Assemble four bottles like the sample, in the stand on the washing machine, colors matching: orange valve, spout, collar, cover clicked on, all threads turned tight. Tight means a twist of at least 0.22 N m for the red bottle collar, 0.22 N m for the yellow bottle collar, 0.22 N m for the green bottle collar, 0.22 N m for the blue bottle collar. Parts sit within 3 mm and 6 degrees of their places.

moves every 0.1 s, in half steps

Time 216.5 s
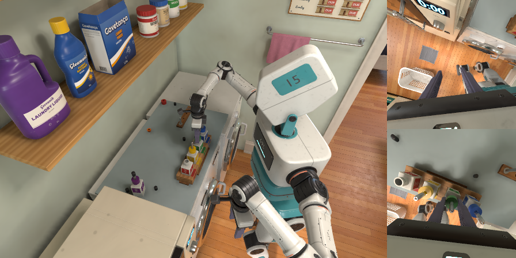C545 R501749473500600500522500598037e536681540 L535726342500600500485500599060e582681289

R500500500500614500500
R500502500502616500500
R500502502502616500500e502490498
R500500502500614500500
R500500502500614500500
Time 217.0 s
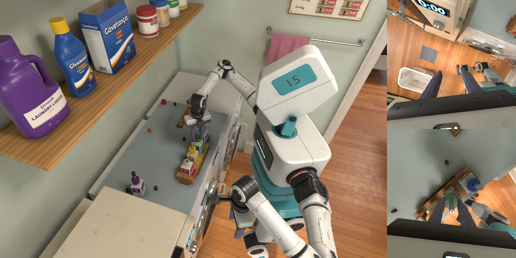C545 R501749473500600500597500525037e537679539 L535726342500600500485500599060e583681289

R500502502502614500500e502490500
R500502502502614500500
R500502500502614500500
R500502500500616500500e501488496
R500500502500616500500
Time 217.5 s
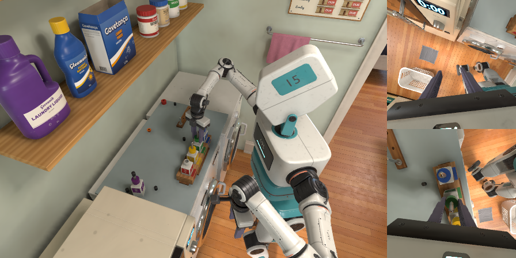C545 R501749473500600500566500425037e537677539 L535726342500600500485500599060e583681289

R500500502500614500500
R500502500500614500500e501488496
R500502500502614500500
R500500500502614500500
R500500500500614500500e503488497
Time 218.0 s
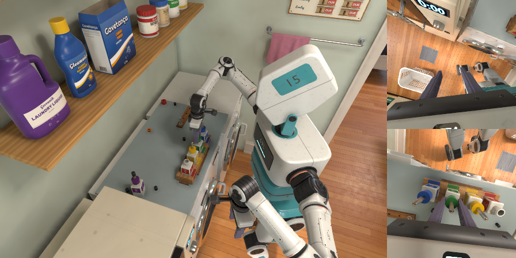C545 R500749473500600500463500407037e538674538 L535726342500600500485500599060e583681289

R500500502500616500500
R500500500500616500500
R500500500502614500500e501486494
R500500500502614500500
R500500500500614500500
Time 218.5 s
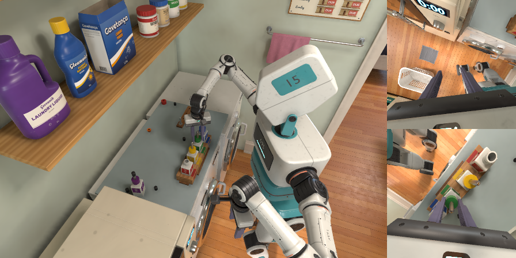C545 R501750473500600500400500491037e539671537 L535726342500600500485500599060e583681289

R500500500500588500500e503486495
R500500500500542500500
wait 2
R500500500500500500510
R500500500500500500509
hold
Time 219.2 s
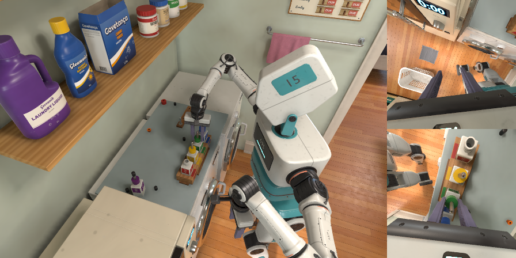C545 R501750473500600500402500520037e539669537 L535726342500600500485500599060e583681289

hold
R500500500500492500500
R500500500500452500500
R500500500500408500500
R500500500500388500500e497510503
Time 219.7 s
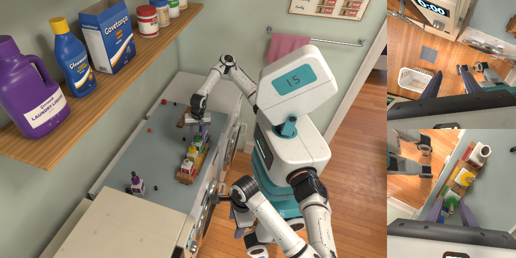C545 R501750473500600500401500484046e539671537 L535726342500600500485500599060e583681289

R500500500500386500500
R500500500500386500500
R500502502500386500500
R500500500500386500500e498508502
R500500500500386500500
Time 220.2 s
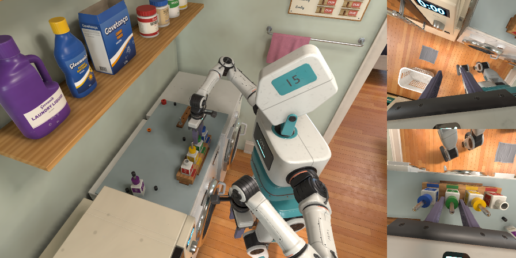C545 R501750474501600500470500405046e538674538 L535726342500600500485500599060e583681289

R500500500500386500500
R500500500500386500500e498506502
R500500500498384500500
R500500500500384500500
R500500500500386500500e498506500
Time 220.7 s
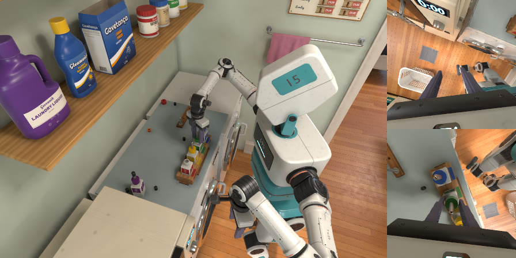C545 R501750474500600500572500430046e537677539 L535726342500600500485500599060e583680289

R500500500500386500500
R500500500500386500500
R500500500500386500500e498508500
R500500500500386500500
R500500500500386500500
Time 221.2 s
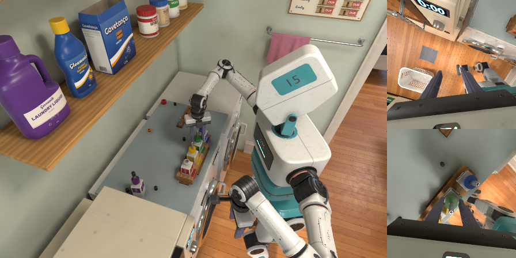C545 R501750473500600500595500532046e537679539 L535726342500600500485500599060e583681289

R500500500500386498500e498504500
R500500500500386498500
R500500500500386500500
R500500500500386500500e498508500
R500500500500386500500
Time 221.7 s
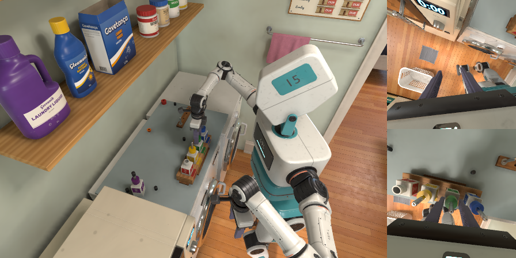C545 R501750474500600500515500599046e536682540 L535726342500600500485500599060e583681289

R500500500500386500500e500502502
R500502500500386500500
R500500500500392500485
R500500500500434500500
R500500500500478500500
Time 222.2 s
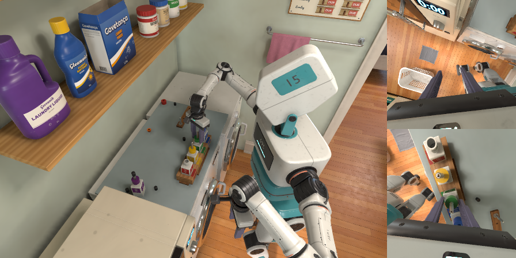C545 R501750473500600500429500570046e536683540 L535726342500600500485500599060e583681289

hold
hold
hold
hold
hold
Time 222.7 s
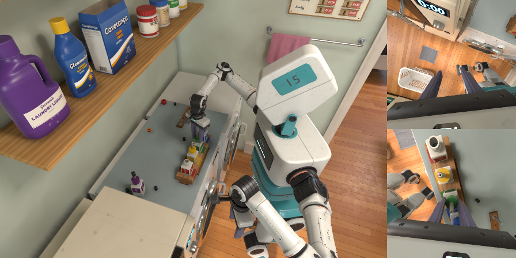C545 R501750473501600500428500569037e536683540 L535726342500600500485500599060e583681289

R500500500500508500500
R500500500500544500493e502492500
R500500500500582500504
R500500500500598500500
R498500500500600500500e502494500
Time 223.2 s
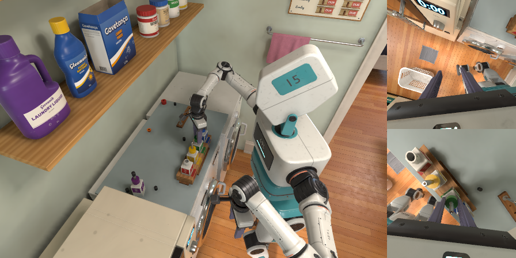C545 R501750473500600500472500596037e536682540 L535726342500600500485500599060e583680289

R498500500500600500500
R498500500502602500500
R500500502502602502500e502490498
R500500502500602502500
R500500502500602500500
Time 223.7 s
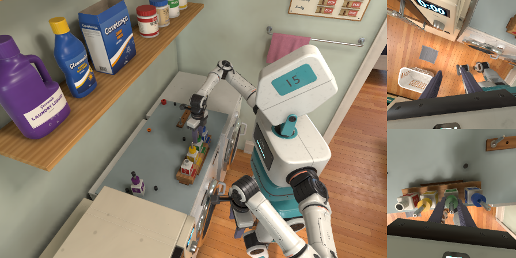C545 R501750473500600500564500577037e537681540 L535726342500600500485500599060e583681289

R500500500502602500500e500490498
R500500500502600500500
R500500500502600500500
R500500502500602500500e502490498
R500500502500598500500
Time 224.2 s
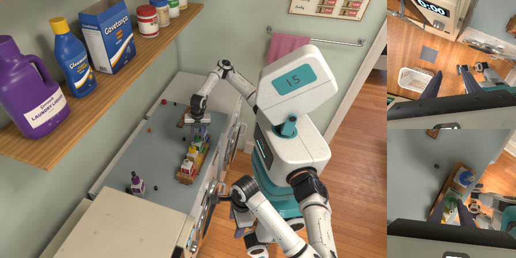C545 R500750473500600500600500491037e537679539 L535726342500600500485500599060e583681289

R500500502502582500500
R500500502502566500500
R500500498500560500500e502492500
R500500498498554500500
R500500500500534500500
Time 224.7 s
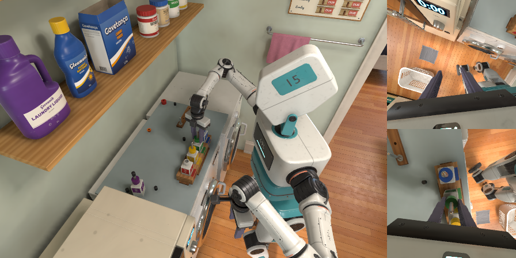C545 R501750473500600500578500438038e537677539 L535726342500600500485500599060e583680289

hold
R500500500500504500500
hold
R500500500500502500490
hold
R500500500500504500500
R500500500500512500500
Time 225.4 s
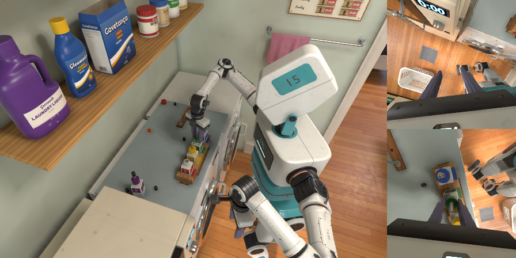C545 R501750473500600500572500430037e537677539 L535726342500600500485500599060e583680289

R500500500500520500500
R500500500500516500500
R500500500500508500500
hold
hold
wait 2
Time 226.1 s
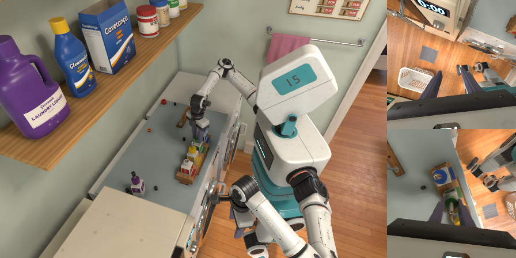C545 R501750473500600500565500424036e537677539 L535726342500600500485500599060e583680289

R500500500500516500500
R500500500500528500500
R500500500500522500500
hold
hold
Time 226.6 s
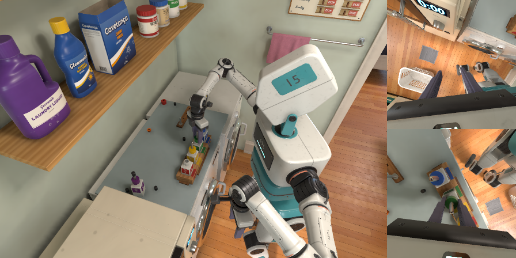C545 R501750473500600500555500417036e537677539 L535726342500600500485500599060e583680289

R500500500500504500514
hold
hold
hold
R500496500
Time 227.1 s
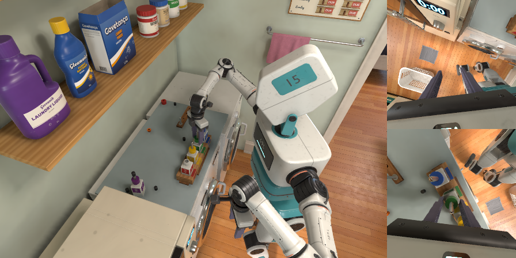C545 R501750473500600500554500416050e537677539 L535726342500600500485500599060e583680289

R500474500
R500448500e510478500
R500424500e511468495
R498412502500500500486
R495428515502494498500
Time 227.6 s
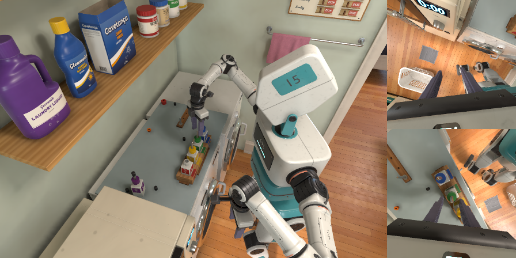C545 R500732474500600500554500416050e539671538 L535726342500600500485500599060e583681289

R489454535502486498500
R476480567503474495500
R465500596505464495500
R462518609507460494500e520526524
R461526613509458494500
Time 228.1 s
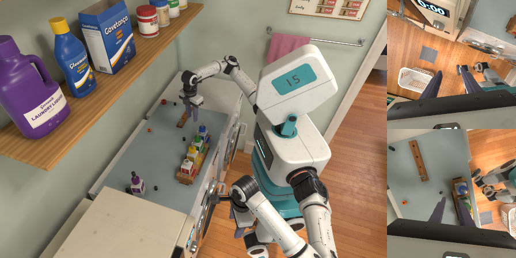C545 R493730497504600504577499436036e544676543 L535726342500600500485500599060e583681289

R461530613509456496500
R461534613509456496500
R459538611509458496500
R459540611512458497500e508516508
R459540611512456499500e510512508
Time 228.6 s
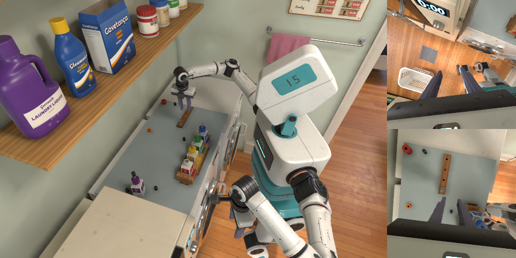C545 R482740528505599514596499472036e547682547 L535726342500600500485500599060e583681289

R459540611510456500500
R458544609510458500500
R456546610511458502500
R456548608511458502500
R458550607511460502500
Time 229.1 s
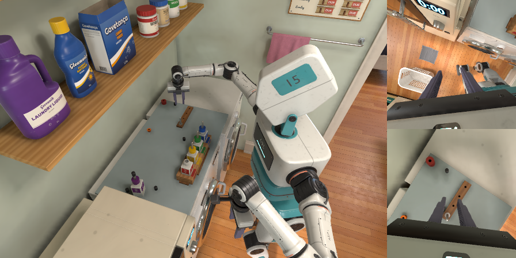C545 R471752558498598522599499512036e547687548 L535726342500600500485500599060e583681289

R457552605511460504500
R457554602510460506500
R461552592509462504500e481510490
R466548579509468504500
R473538557507478505500
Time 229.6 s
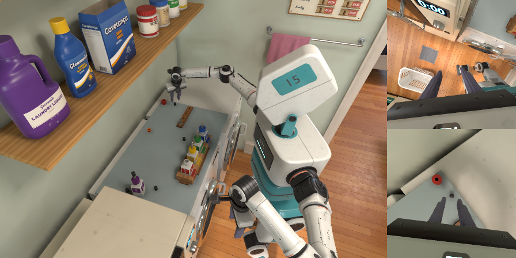C545 R462765581489596526591499542036e542691546 L535726342500600500485500599060e583681289

R483528534505486503500
R489514515
R495504503
R498500500500500502500
hold
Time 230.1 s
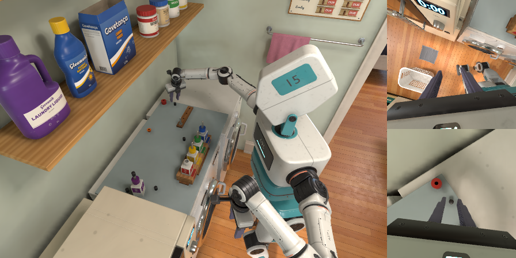C545 R460769586486595527588500547036e540693545 L535726342500600500485500599060e583681289

R500504500
R500516500
R500528500
R500532500
R500532500
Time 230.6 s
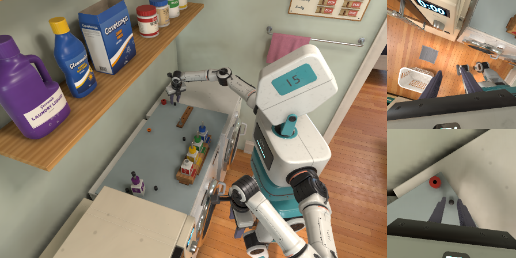C545 R460774586486595527588500547036e540695545 L535726342500600500485500599060e583681289

R500526500
R500518500
R500510500
hold
hold
R500498500500500500464
